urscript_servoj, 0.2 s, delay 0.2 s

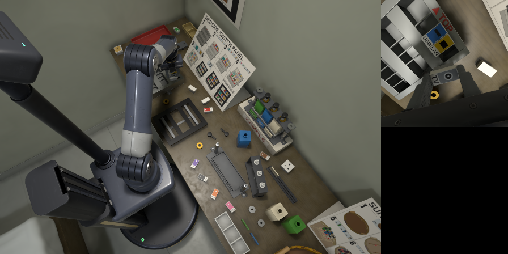R joints -48 54 67 0 59 -22, 426 409 107, 0 0 -100, 94 -34 0, 44. Torso joints 540. Base. Camera 138 -310 1122, 19 37 -91, 86 -51 -3
servoj([-0.8416, 0.9448, 1.1778, -0.0018, 1.0213, -0.3851])
rq_move(153)
set_torso([0.540])
set_base([0.000, 0.000, 0.0000])

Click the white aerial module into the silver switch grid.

servoj([-0.8302, 0.9948, 1.0934, -0.0002, 1.0487, -0.7203])
rq_move(176)
